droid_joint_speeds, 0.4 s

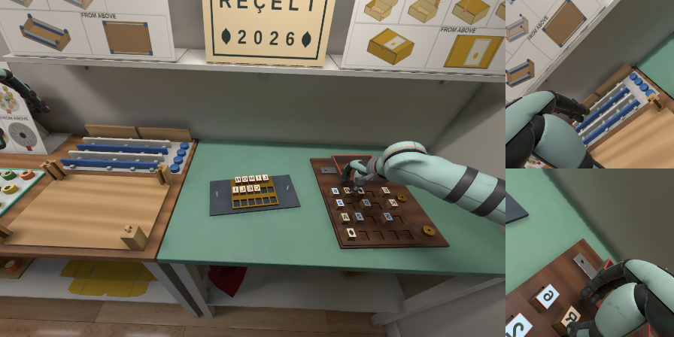R joints 44 80 -37 108 74 -68 66, 566 -363 55, 0 0 -100, 100 -5 0, 29, tips 13 18 104, 20 60 105, 5 60 106. L joints 104 94 -61 112 119 -97 75, 523 303 328, 0 0 -100, -100 0 0, 81, tips 13 10 103, 18 -89 104, 3 -90 105. Torso joints 187. Base. Camera 207 -12 509, 70 -11 -70, -13 -99 3

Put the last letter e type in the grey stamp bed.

[-0.35, 0.36, 0.15, -0.32, 0.29, 0.59, -0.66, 0.64, 0.000, 0.000, 0.000, 0.000, 0.000, 0.000, 0.000, 0.000, 0.000, 0.00, 0.00, 0.00, 0.00, 0.00, 0.00, 0.00, 0.00, 0.000, 0.000, 0.000, 0.000, 0.000, 0.000, 0.000, 0.000, 0.000, 0.000, 0.000, 0.000, 0.000]
